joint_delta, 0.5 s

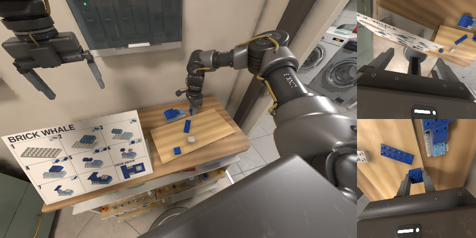R joints 102 35 -119 86 -70 12 -126, 575 -324 83, -1 0 -100, 100 -5 -1, 30. L joints 156 -1 -146 96 -27 61 -173, 497 101 402, 0 0 -100, 0 -100 0, 110. Torso joints 743. Head -24 48. Camera 122 -33 597, 61 -27 -74, -41 -91 0

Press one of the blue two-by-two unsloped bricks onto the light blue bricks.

R471366473266509582392489 L500500500500500501500500
